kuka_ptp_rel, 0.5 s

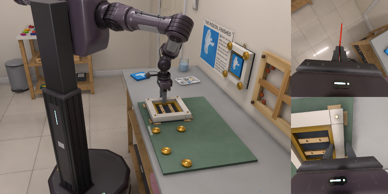R joints 48 91 -88 123 -54 -20 -20, 266 -367 46, 0 0 -100, 70 71 0, 40. L joints -29 98 16 126 -58 -21 135, 439 362 197, 41 8 -91, 18 -98 0, 3. Torso joints 761. Base. Camera -829 -968 725, 74 48 -47, 55 -83 1

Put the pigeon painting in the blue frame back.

R: PTP_REL {A1 3.87, A2 -7.07, A3 5.15, A4 1.53, A5 -11.44, A6 -0.15, A7 -2.29}
R: GRIP(93.9)
L: PTP_REL {A1 -0.39, A2 0.51, A3 0.10, A4 -0.21, A5 0.42, A6 0.23, A7 0.13}
L: GRIP(0.0)
